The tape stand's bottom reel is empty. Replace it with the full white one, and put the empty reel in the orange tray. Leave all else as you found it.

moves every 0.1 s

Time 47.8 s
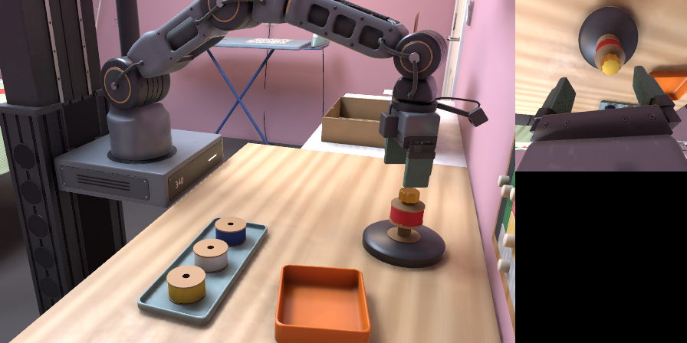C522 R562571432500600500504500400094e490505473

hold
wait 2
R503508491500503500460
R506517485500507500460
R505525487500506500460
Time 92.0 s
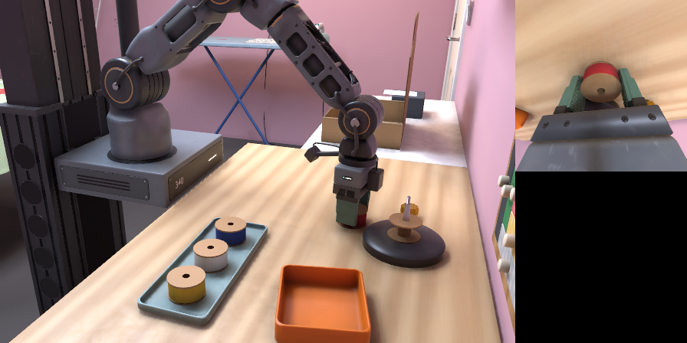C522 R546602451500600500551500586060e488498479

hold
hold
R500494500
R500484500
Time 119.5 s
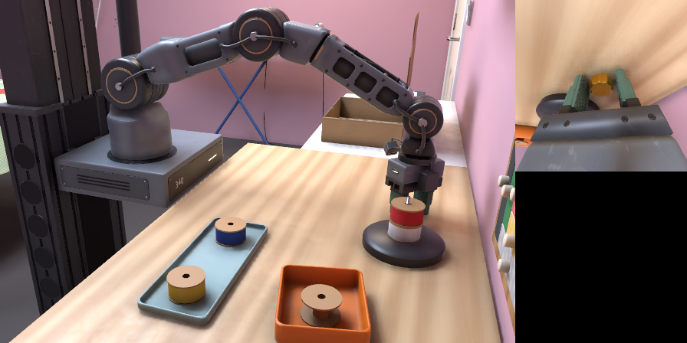C522 R576603457500600500592500540041e502520482

hold
hold
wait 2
R500497500500500500491
R500492500
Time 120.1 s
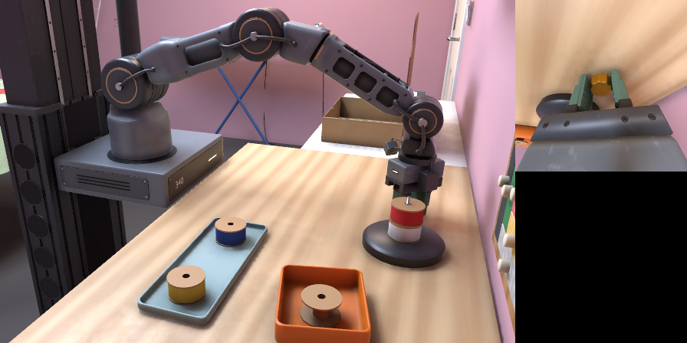C522 R576603457500600500592500540032e502520482

R500484499500488500500
R499477498500468500500
R499474495500453500500
R497474492500448500500
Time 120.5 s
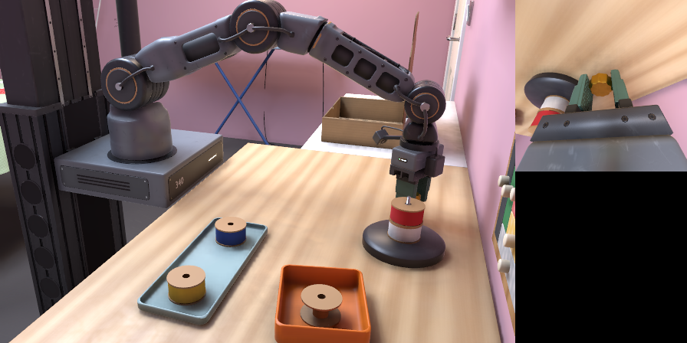C522 R576594456500600500570500572032e501516483

R496477489501447500500
R495478486501447500500
R493481483500447500500
R492482480500446500500
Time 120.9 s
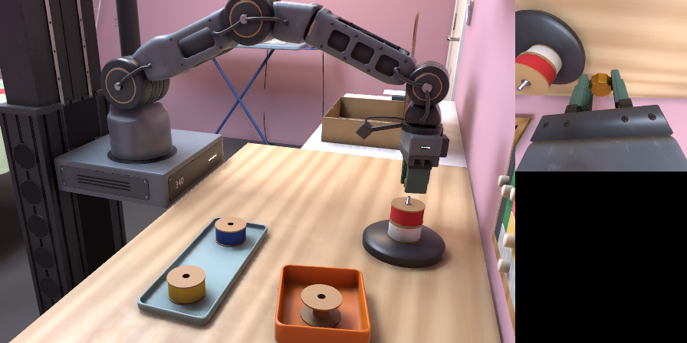C522 R573585451500600500501500600032e498512480

R491484477500446500500
R491486475500447500500
R489487473500448500500
R488486471500449500500
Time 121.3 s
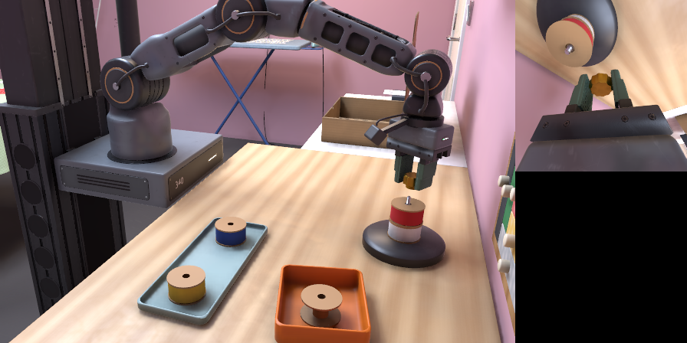C522 R569579440500600500432500573032e495510476

R488487471500449499500
R489491474500448500500
R492497480500447500500
R495502487500447500500
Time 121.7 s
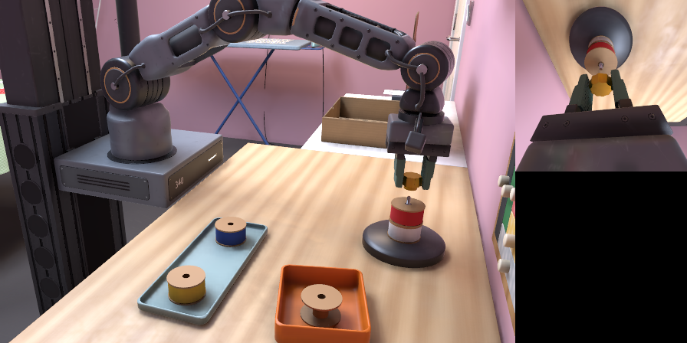C522 R565576430500600500400500508032e493510472

R497504493500459500500
R499502498500479500500
hold
hold
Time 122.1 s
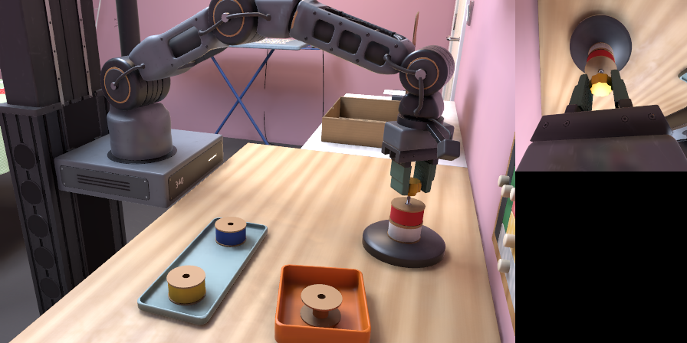C522 R564577428500600500404500471032e493511471

R500499500
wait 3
R500502500
R500504501
R500506501
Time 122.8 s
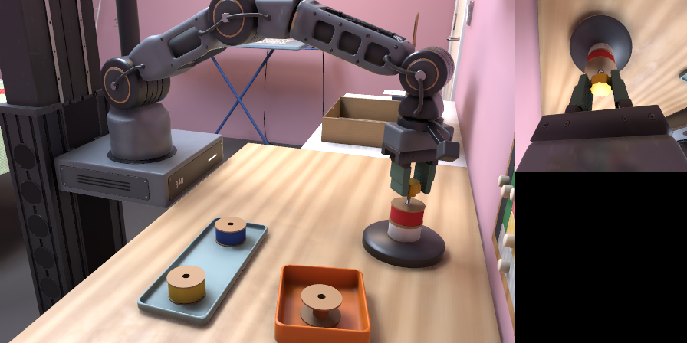C522 R564578428500600500404500471032e493511471

R500507500
R500508500
R500508500
hold
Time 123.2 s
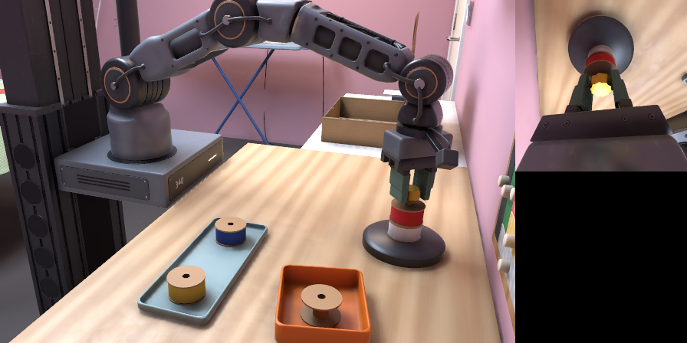C522 R564580428501600500404500471032e493512470

hold
hold
hold
hold
R500502500500514500500
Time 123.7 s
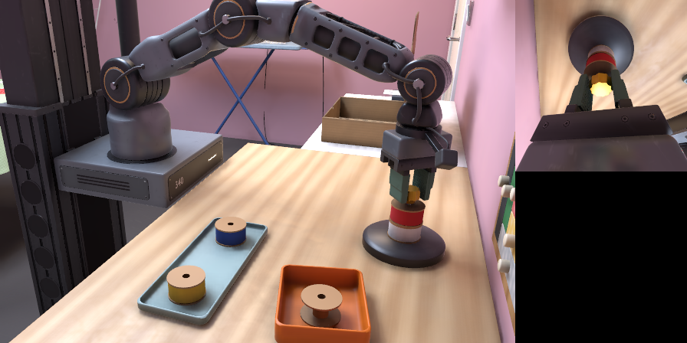C522 R564580428500600500404500473032e493512470

R500502500500530500500
R500502500500544501500
R500502500500552501500
R500502500500556501500
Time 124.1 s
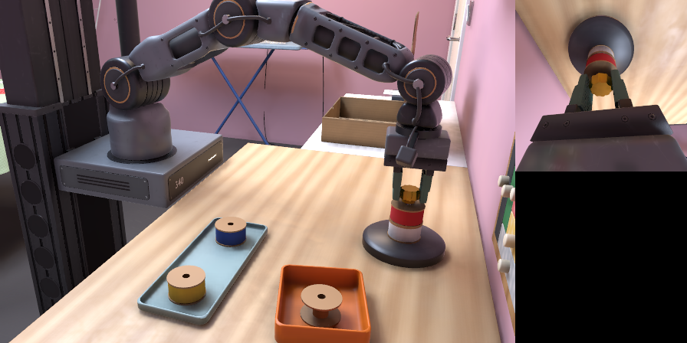C522 R564580428501600500407501536032e493512470

R500502500500557501500
R500502500500557501500
R500502500500557501500
R500502500500556501500
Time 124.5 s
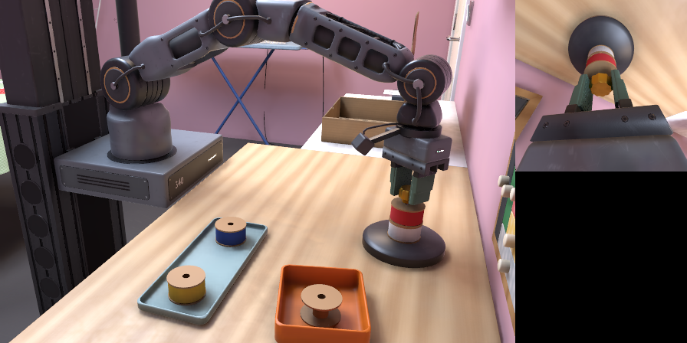C522 R564580428501600500461501592032e493512470

R500502500500557501500
R500502500500557500500
R500502500500557500500
R500502500501557501500
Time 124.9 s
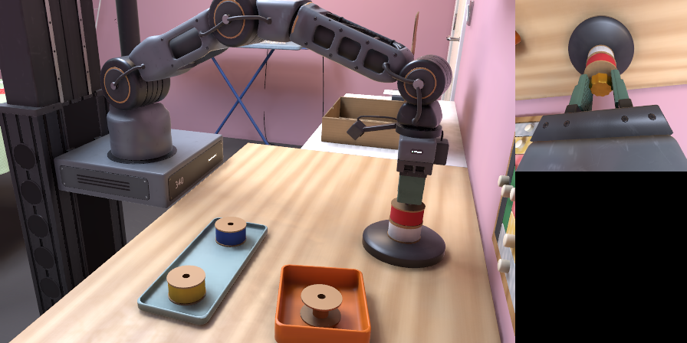C522 R564580428500600499539500592032e493512470

R500502501500557500500
R500501501500557500500
R500501501500557500500
R500501501500557500500
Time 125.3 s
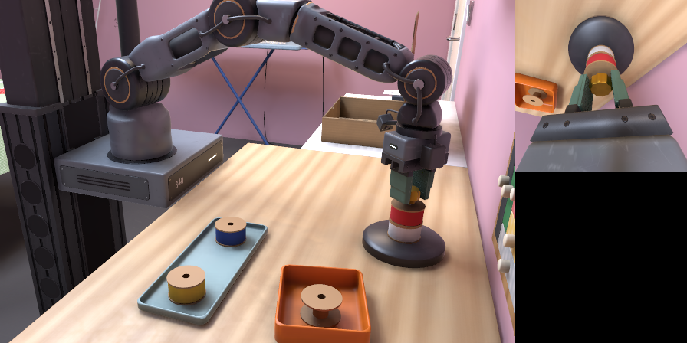C522 R564580428500600499594500535032e493512470

R500501501500556500500
R500501501500556500500
R500501501500556500500
R500501501500557500500
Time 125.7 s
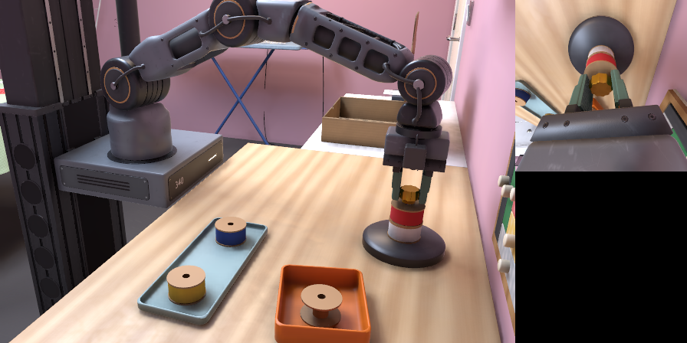C522 R564581428500600500590500457032e493512470

R500501501500556500500
R500501501500556501500
R500501501500556501500
R500501501500557500500
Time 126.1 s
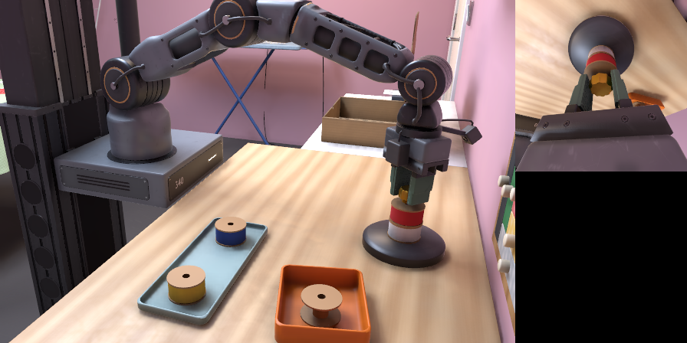C522 R564581428500600500532500405032e493512470

R500501501500555500500
R500501501500545501500
R500501500500533500500
R500501500500518500500
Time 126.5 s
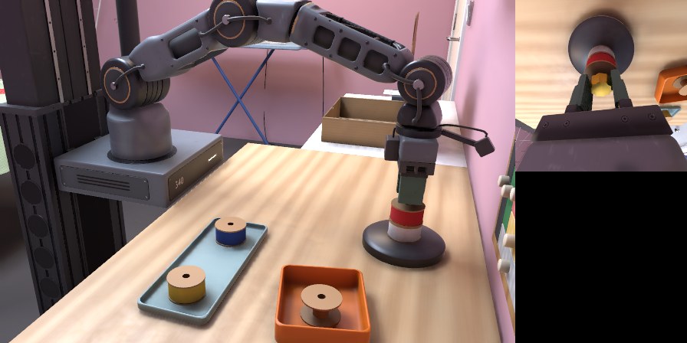C522 R564581428500600500475500403032e493512470

R500501500500507500500
hold
hold
R500501500500500500511
hold
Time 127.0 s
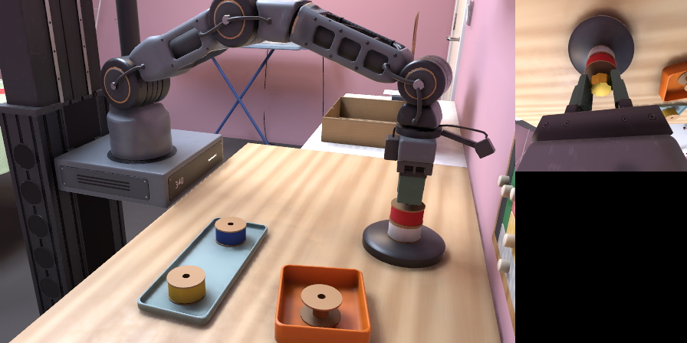C522 R564581428500600500472500404032e493512470

hold
hold
R500500500500497500500
R500499500500485500500
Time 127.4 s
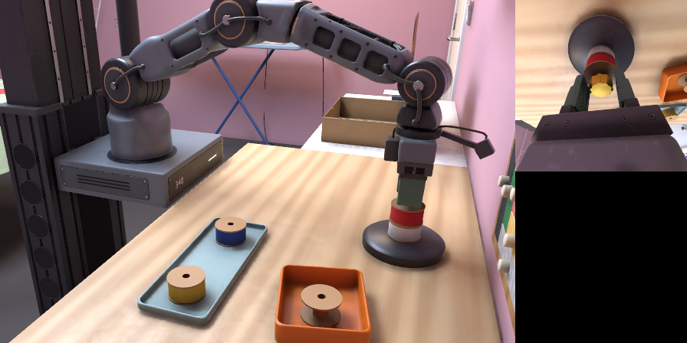C522 R564581428500600500475500403043e493512470

R500499500500470500500
R500500500500456500500
R500500500500447500500
R500500500500443500500
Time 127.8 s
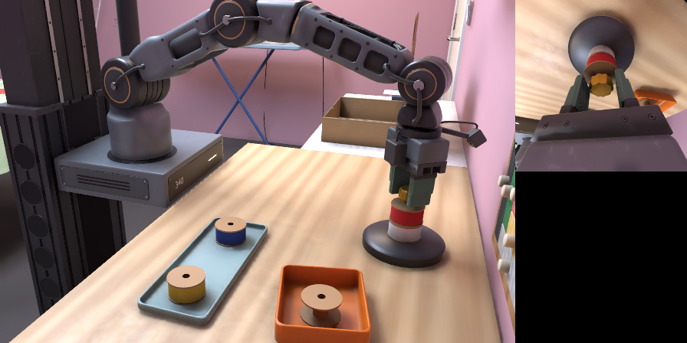C522 R564581428500600500539500408043e493512470

R500500500501442500500
R500500500501442500500
R500500500500442500500
R500500500500442499500
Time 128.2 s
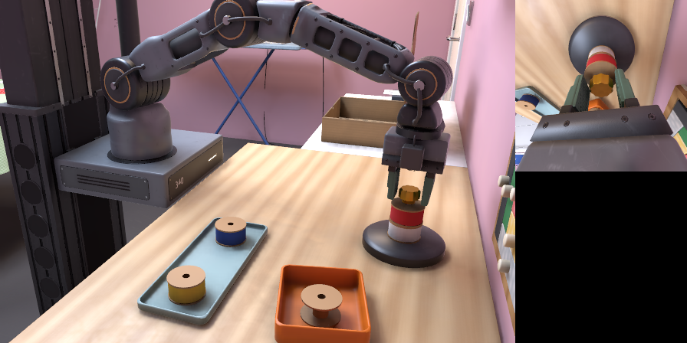C522 R564581428500600500594500466043e493512470

R500499500500442500500
R500500500501442500500
R500500500501443500500
R500500500500443500500
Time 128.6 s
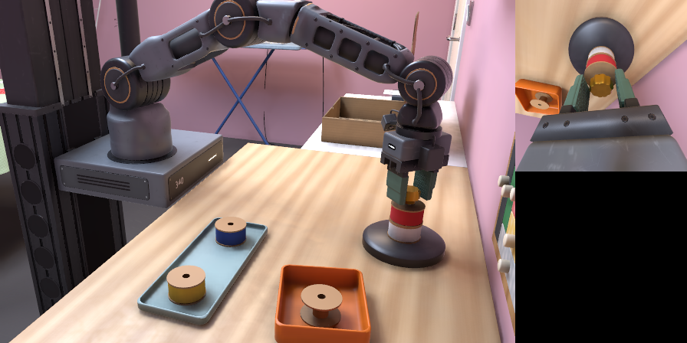C522 R564581428500600500589500546043e493512470

R500500500500442499500
R500500500500442500500
R500500500500442500500
R500500500500442500500
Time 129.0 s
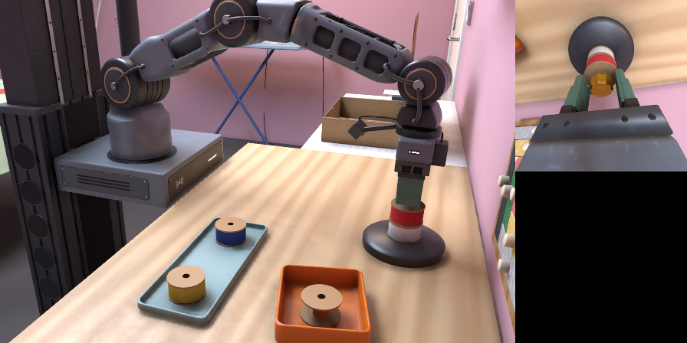C522 R564581428500600500526500597043e493512470

R500499500501442500500
R500499500501442500500
R500500500500442500500
R500501500500442499500
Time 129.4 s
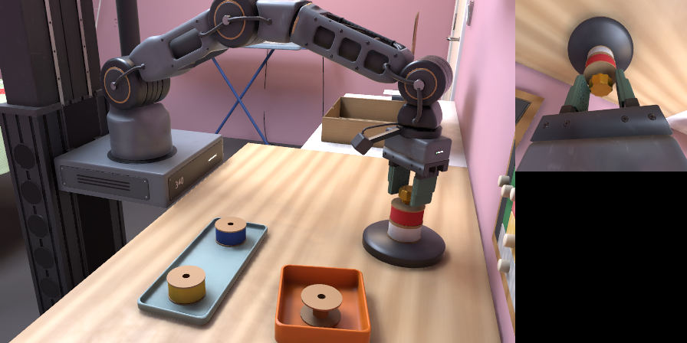C522 R564581428500600500446500584043e493512470

R500500500500442499500
R500500500500442500500
R500499500500444500500
R500500500500454500500
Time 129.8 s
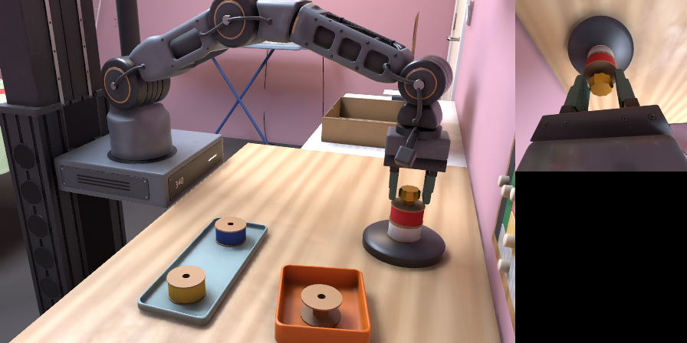C522 R564581428500600500402500520043e493512470

R500500500500466500500
R500500500500481500500
hold
hold
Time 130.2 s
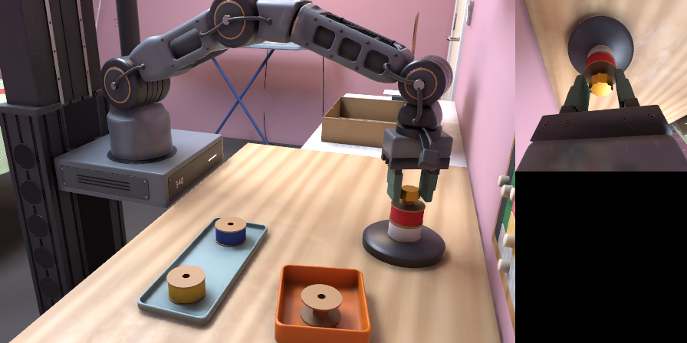C522 R564581428500600500400500496043e493512470

hold
R500500500500500500483
hold
hold
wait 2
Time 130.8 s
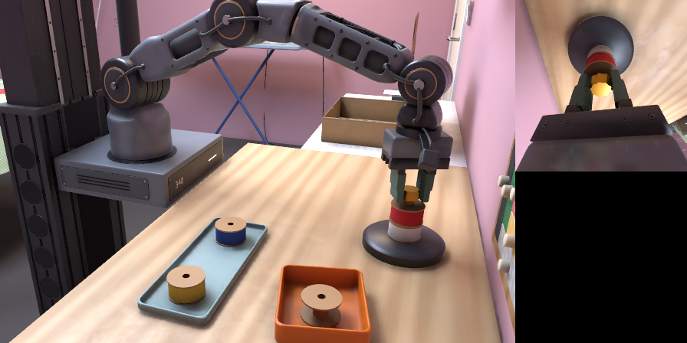C522 R564581428500600500400500496032e493512470

hold
R500500500500503500500
R500500500500515500500
R500500500500530500490
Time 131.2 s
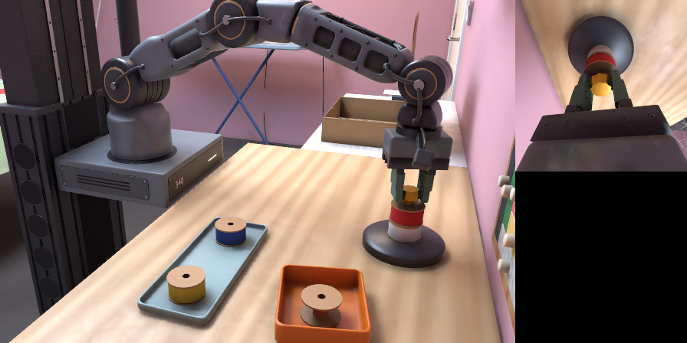C522 R564581428500600500401500510032e493512470

R500500500500544500500
R500500500500553500500
R500500500500557500500
R500500500500558500500
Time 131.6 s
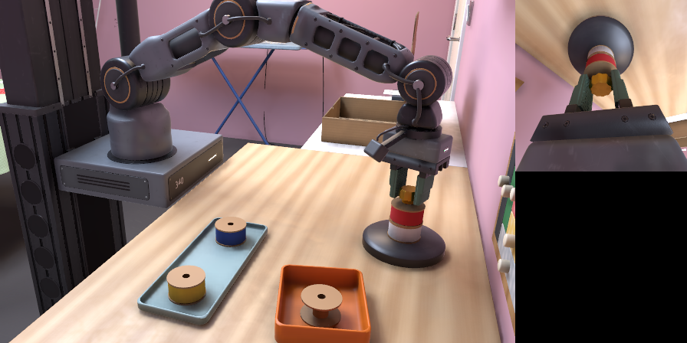C522 R564581428501600500434500575032e493512470

R500500500500558501500
R500500500500558501500
R500500500500558501500
R500500500500558501500
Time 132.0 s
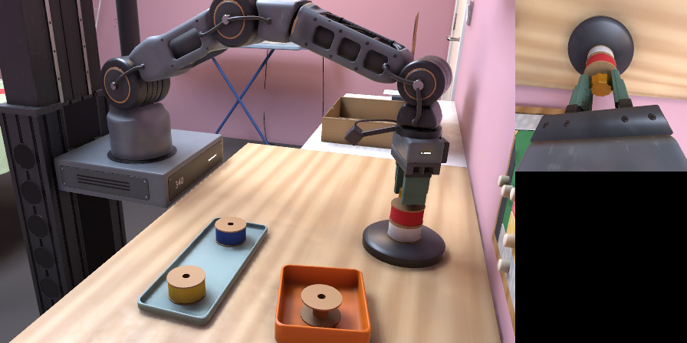C522 R564581428501600500511500599032e493512470

R500500500500558501500
R500500500500558501500
R500500500500558501500
R500500500500558501500
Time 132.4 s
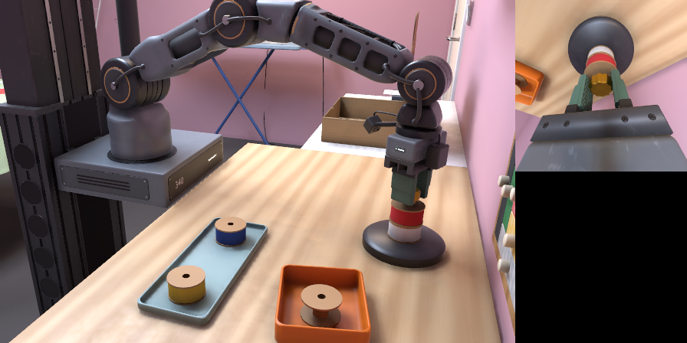C522 R564581428500600500581500559032e493512470

R500500500500558501500
R500500500500558501500
R500500500500558501500
R500500500500558501500
